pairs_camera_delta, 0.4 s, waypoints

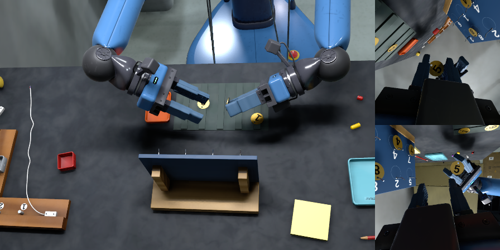R 25 -37 999, 91 40 14, 28 -81 52, 42. L 102 -39 1040, -88 39 27, -20 22 -95, 29. Camera 1883, -16 -42 -89

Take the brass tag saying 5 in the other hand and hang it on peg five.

R: position x=+11 y=-5 z=-12 rotation rx=+22.5 ry=+23.6 rz=-5.1 | L: position x=+12 y=+1 z=-20 rotation rx=+17.7 ry=-25.7 rz=-3.9 grip=-8
